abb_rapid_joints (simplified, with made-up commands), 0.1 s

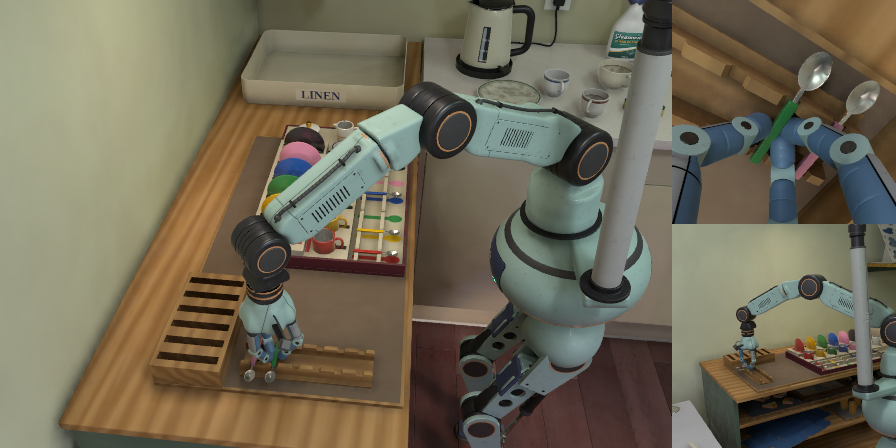R joints -37 55 58 -4 63 39, 520 397 37, 0 0 -100, 100 0 0, 5, tips 0 -18 147, 6 2 148, -5 2 147. Torso joints 304. Base. Camera 315 1126 940, 9 -77 -63, -99 -12 0
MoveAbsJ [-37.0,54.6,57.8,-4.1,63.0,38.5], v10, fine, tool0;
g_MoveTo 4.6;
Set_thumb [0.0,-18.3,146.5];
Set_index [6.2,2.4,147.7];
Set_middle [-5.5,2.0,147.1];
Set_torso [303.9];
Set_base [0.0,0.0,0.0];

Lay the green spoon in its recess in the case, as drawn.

MoveAbsJ [-37.0,54.3,57.7,-4.1,63.3,38.5], v20, fine, tool0;
g_MoveTo 2.6;
Set_thumb [0.0,-11.9,143.4];
Set_index [-6.3,-3.6,140.2];
Set_middle [5.9,-3.8,140.7];
Set_base [-0.1,0.0,0.0];
